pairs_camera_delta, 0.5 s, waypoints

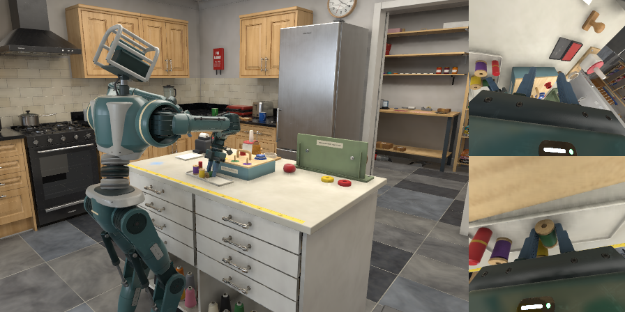R -121 93 1721, -23 97 -2, 73 16 -67, 33. L -246 -136 1914, 52 76 38, 45 -63 64, 40. Base. Camera 512, 0 -97 -23

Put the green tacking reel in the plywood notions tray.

R: position x=+0 y=-24 z=-6 grip=-12 | L: position x=+1 y=+0 z=+0 | base forward=+0 left=+0 turn_left=+0.0
